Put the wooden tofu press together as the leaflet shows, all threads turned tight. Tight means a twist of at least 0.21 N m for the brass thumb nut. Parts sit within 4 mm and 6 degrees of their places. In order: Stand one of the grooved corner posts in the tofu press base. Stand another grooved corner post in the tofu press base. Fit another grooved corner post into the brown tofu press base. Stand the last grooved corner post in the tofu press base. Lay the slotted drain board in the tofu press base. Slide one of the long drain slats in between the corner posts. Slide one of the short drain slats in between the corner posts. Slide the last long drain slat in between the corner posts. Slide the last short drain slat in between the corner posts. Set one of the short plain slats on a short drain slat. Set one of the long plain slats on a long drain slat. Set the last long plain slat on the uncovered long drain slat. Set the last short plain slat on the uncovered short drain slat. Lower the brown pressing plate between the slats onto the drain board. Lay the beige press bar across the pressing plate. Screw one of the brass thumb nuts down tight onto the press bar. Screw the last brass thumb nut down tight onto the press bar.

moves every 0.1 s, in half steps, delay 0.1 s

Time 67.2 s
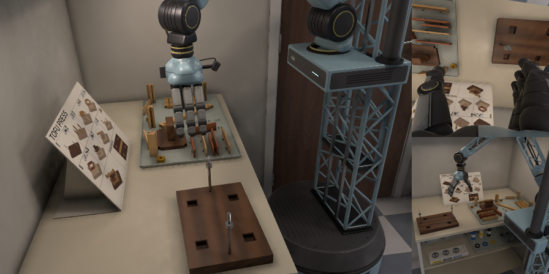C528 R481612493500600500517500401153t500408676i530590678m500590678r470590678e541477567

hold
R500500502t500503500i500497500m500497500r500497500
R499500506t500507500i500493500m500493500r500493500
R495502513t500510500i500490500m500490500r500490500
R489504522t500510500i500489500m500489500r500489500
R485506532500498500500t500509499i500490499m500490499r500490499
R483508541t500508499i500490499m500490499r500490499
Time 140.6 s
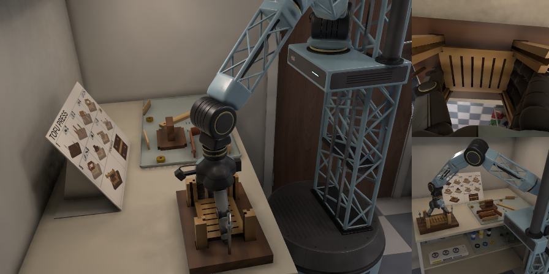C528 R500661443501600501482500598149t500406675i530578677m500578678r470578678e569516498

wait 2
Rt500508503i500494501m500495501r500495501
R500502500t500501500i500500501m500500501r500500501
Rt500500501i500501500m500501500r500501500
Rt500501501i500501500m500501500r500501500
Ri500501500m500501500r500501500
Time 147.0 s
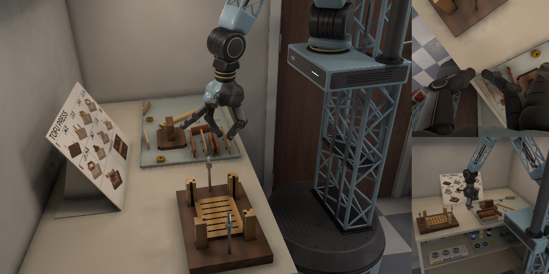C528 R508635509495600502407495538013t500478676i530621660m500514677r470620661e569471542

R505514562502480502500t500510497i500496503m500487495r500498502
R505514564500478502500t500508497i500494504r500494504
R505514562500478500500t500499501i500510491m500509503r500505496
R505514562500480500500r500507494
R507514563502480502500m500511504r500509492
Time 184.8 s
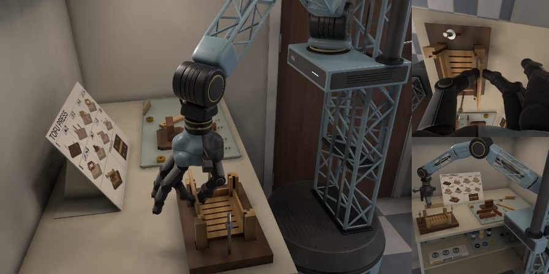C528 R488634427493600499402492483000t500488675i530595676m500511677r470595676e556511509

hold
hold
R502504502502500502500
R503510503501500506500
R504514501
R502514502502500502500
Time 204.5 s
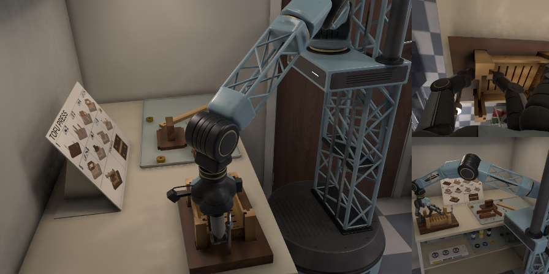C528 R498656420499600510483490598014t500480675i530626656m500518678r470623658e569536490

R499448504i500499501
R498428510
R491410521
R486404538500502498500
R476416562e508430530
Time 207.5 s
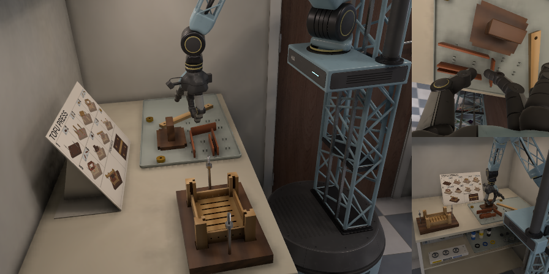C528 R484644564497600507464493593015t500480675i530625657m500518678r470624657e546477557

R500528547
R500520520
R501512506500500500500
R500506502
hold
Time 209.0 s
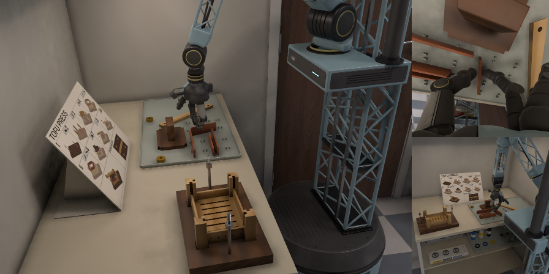C528 R485659573497600507462492592015t500480675i530625657m500518678r470624657e534485560

R500514500
hold
hold
hold
Rt500503500m500497500
R500502500t500504500m500496500
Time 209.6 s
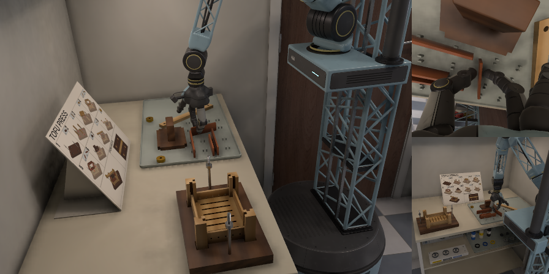C528 R485661573497600507462492592014t500480675i530625657m500517678r470624657e533486560

Rm500496500
Rt500504500m500496500
Rt500504500m500496500
Rt500504500m500496500
Rt500502499m500496498r500500501
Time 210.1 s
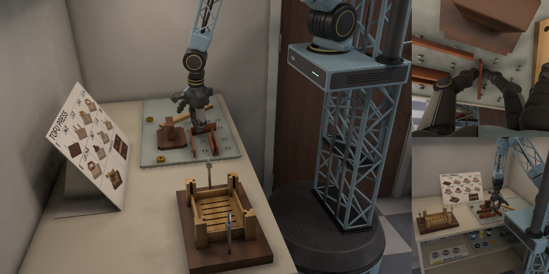C528 R485661573497600507462492592005t500485676i530625657m500513678r470624657e533486560

Rt500508496i500495505m500485493r500497503
Rt500515493i500493506m500476487r500493506
Rt500517492i500493506m500473486r500493506
R500498500t500517492i500492506r500492506
R500488500i500492506r500492506
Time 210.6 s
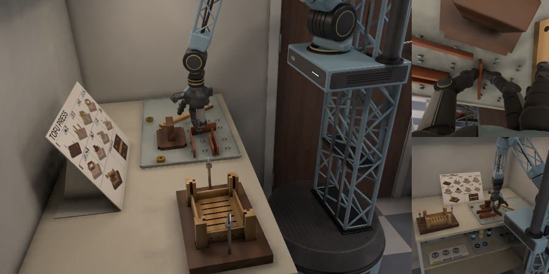C528 R485661573497600507462492592001t500487675i530617663m500511677r470618663e533486560

R500474500i500492506r500492506
R503450495i500492505r500492505
R507432485500502500500i500492505r500492505
R514426462i500492505r500492505
R522432437i500492504r500492505
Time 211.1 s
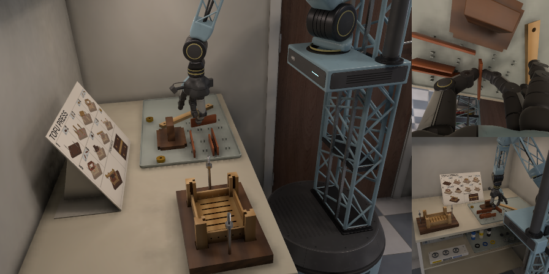C528 R486648569496600507463492593001t500487675i530605671m500511677r470606671e544477558

R529446414500502498500i500494503r500492505
R534462401
R535472397i500495502
R535478395500502500500
R533482395
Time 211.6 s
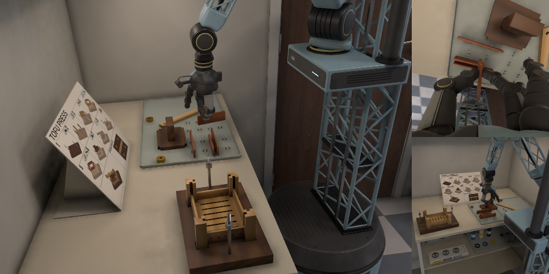C528 R495637544497600507465492593001t500487675i530597675m500511677r470598676e562473546

R531484392
R531484392
R531484394
R531484394500502500500
R529486392
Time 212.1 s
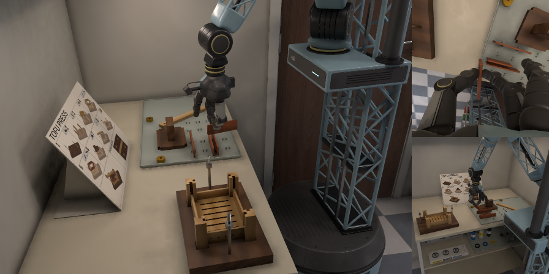C528 R503633515497600508466492594001t500487675i530596676m500511677r470598676e574474534

R529486392
R525484393498502500500
R519484392498504500500
R513486390498504500500
R499486391500506500500
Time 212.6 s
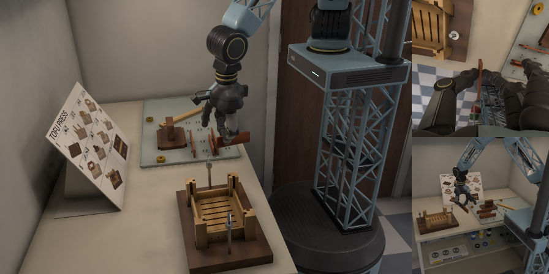C528 R509629486497600508468492594001t500487675i530596676m500511677r470598676e583479523

R480488395500510500500
R453494406498512500500
R431502422498514500500
R424516445498514500500
R434528465498512500500
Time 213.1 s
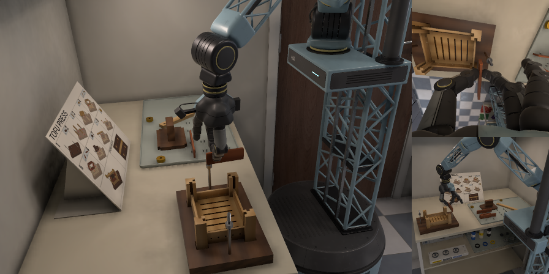C528 R497629463498600509479491597001t500487675i530596676m500511677r470598676e577494511

R459530483498508500500
R480524496498504502500
R496514501
hold
hold
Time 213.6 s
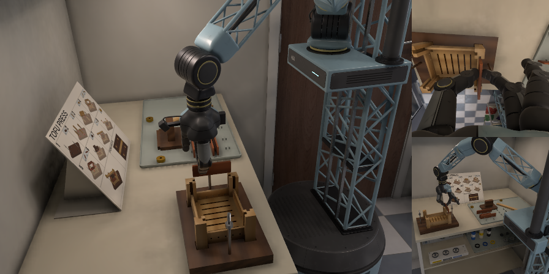C528 R491634460499600508483492598001t500487675i530596676m500511677r470598676e572500508

R500500500
hold
hold
hold
R500506502
R500512500500500498500
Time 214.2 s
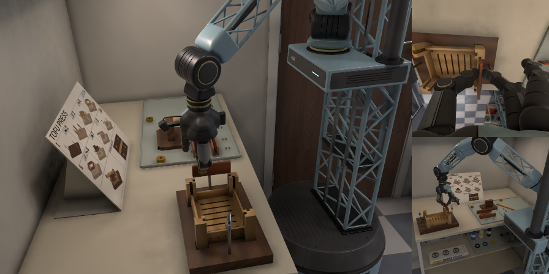C528 R491634460498600508483492598001t500487675i530596676m500511677r470598676e572500508

R500514500
R498512500500500498500
R500512500
R500516500
R500526502
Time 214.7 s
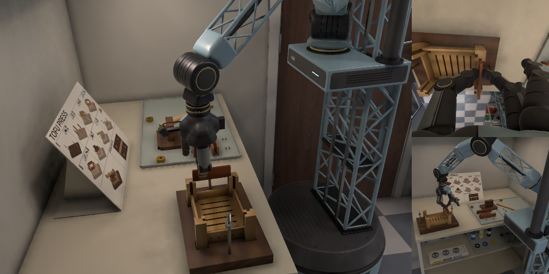C528 R491638460500600508483492598001t500487675i530596676m500511677r470598676e570502506

R500532502
R500536500
R500532500
R500526502
R500516502
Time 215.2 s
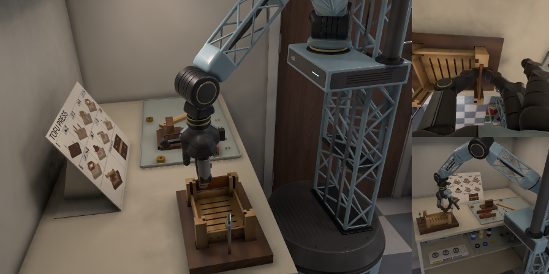C528 R491647460500600508483492598001t500487675i530596676m500511677r470598676e568507504

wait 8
Rt500513494m500481491
Rt500504498m500493497
R500500500t500499500m500500501
Rm500501500
Rt500499500
Rt500499500m500500499
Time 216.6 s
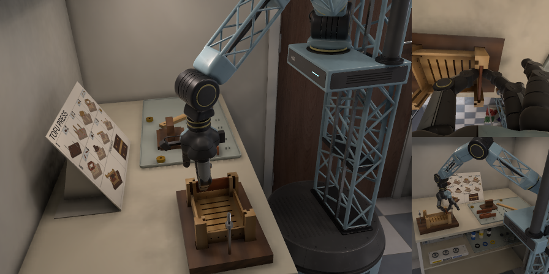C528 R491647460500600508483492598005t500485675i530596676m500513678r470598676e568507504

Rt500497500m500502499
Rt500497500
R502498500
R502488500i500511494m500502500r500510494
R499476504t500498500i500519489m500502501r500515491
